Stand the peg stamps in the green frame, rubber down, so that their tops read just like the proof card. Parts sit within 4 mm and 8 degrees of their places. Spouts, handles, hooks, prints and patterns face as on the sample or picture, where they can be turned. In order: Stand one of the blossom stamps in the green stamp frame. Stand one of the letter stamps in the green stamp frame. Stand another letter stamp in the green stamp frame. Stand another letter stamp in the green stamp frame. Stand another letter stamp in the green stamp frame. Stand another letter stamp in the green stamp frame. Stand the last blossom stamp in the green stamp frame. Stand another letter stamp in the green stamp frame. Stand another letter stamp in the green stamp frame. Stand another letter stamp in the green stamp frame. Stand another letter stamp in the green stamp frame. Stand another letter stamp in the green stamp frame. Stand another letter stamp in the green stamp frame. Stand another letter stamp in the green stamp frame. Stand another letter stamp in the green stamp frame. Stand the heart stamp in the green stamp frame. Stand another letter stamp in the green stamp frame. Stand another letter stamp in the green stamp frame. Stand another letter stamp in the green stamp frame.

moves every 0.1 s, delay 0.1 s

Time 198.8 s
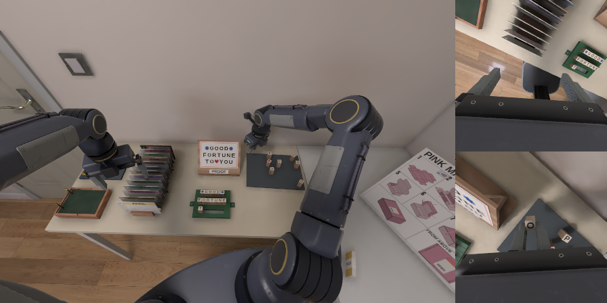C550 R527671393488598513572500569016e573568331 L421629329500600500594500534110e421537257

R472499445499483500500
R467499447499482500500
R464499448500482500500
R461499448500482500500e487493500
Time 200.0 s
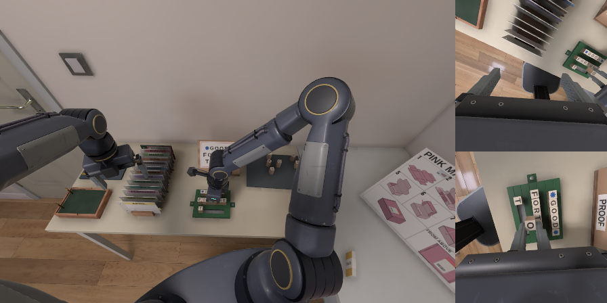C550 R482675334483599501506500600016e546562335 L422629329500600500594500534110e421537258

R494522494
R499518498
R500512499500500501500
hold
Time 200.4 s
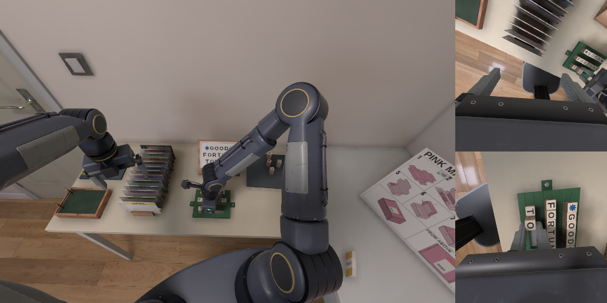C550 R480683331483599500503500600016e541567339 L422629329500600500594500534110e421537257

R501501500
hold
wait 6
R500501500
R500502500
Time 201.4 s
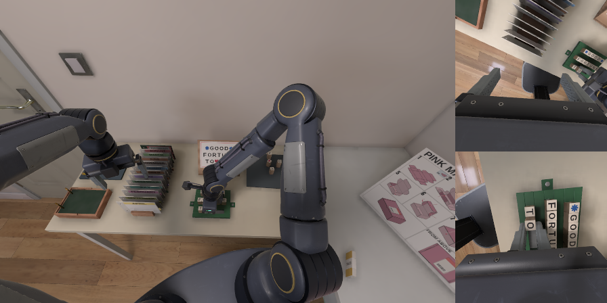C550 R480684331482598500503500600016e541567339 L422629329500600500594500534110e421537258

R500504499
R500505499
R500505499
R500503499
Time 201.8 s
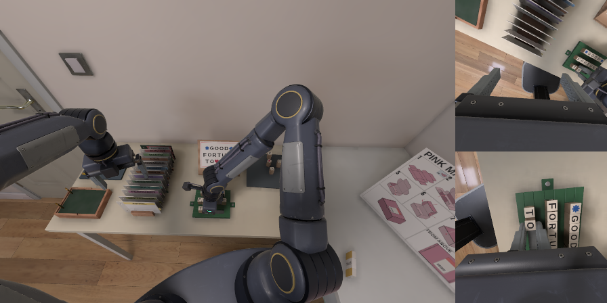C550 R480686331482598500502500600016e539568340 L422629329500600500594500534110e421537258

R500503499
R499504500
R499504499
hold
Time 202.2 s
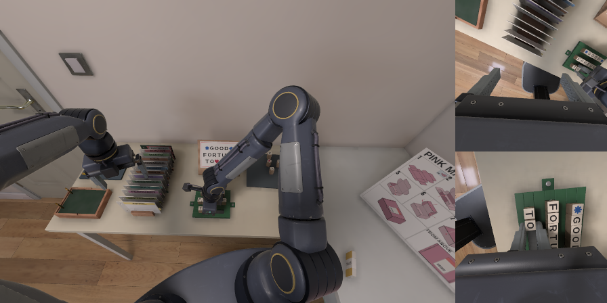C550 R479688331482598500503500600016e538570341 L422629329500600500594500534110e421537257

R500500499
hold
hold
R500499499500500500510
R500499499500500500509
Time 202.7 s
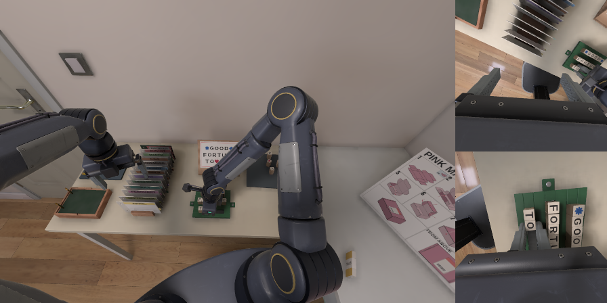C550 R479688331482598500503500600016e538570341 L422629329500600500594500534110e421537257

hold
hold
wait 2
R501498499
R501494499
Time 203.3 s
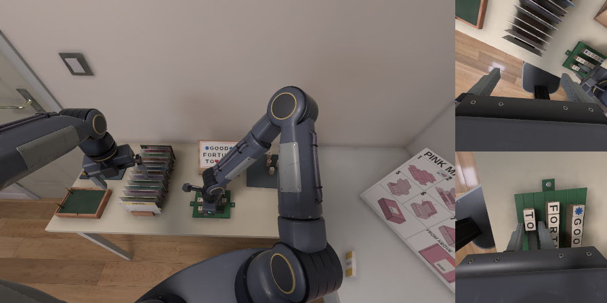C550 R479688331482598500503500600025e538569340 L422629329500600500594500534110e421537257

R501489499
R501484499
R503482502500499499500
R508483506500497499500
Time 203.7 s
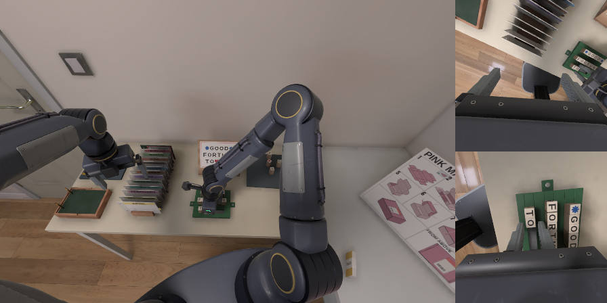C550 R479683331482598500502500600025e542566338 L422629329500600500594500534110e421537257

R518486515500494499500
R531492524500489498500
R541497532500486497500
R545499537501484497500e544511497
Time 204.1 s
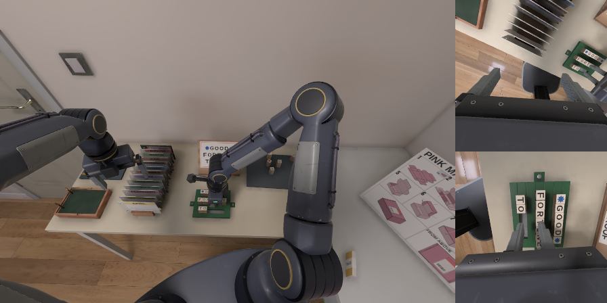C550 R489678339485599498490500600025e556566336 L422629329500600500594500534110e421537258

R548500539501482497500
R549500539501482497500
R549500540501482497500
R548499540502482496500
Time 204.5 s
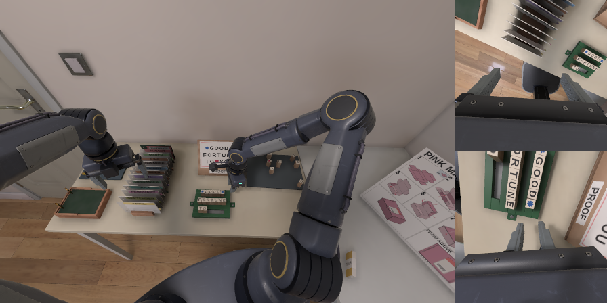C550 R509678356490599496466500594025e572571334 L421628329500600500594500534110e421537257

R548500539502482496500
R548500540502482497500e522514497
R549501540502482497500e521517498
R547502539503483497500
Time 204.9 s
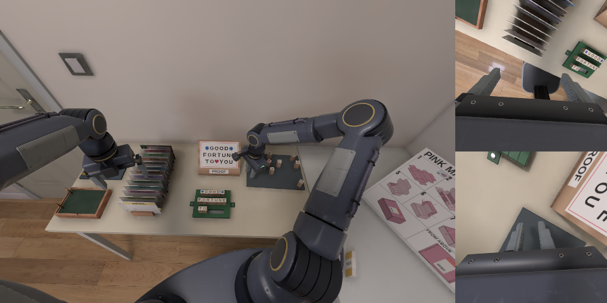C550 R530679374495600496443501582025e581577332 L421629329500600500594500534110e421537257

R544503536503484497500
R540503533503485498500
R530503525502489498500
R517502515501493499500
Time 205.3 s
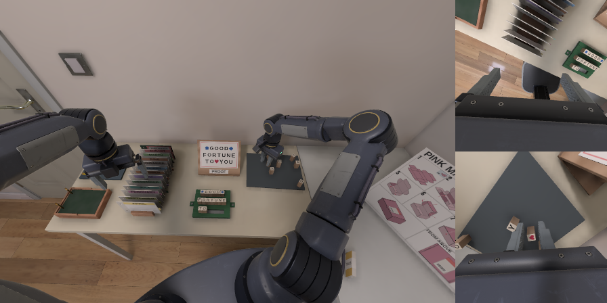C550 R548680389499600499426500568025e585582332 L421628329500600500594500534110e421537257

R507501506501497499500
hold
hold
hold
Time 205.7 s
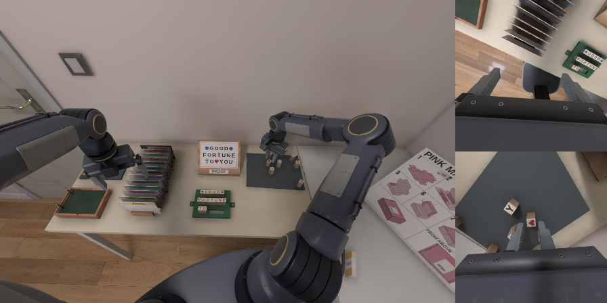C550 R551681392500600500424500564025e586583333 L421628329500600500594500534110e421537257

hold
hold
hold
R499498499
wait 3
